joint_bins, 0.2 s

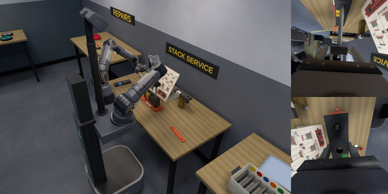R joints -17 71 44 62 -56 82 -28, 510 121 977, -1 0 -100, -100 0 1, 54. L joints 37 49 16 79 29 75 53, 511 224 971, 0 -91 -42, 100 0 0, 76. Torso joints 561. Base. Camera -383 -1133 1897, 45 68 -58, 84 -55 0

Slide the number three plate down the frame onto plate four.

128 130 127 129 127 126 129 104 126 128 128 130 129 125 128 176 128 128 128 128
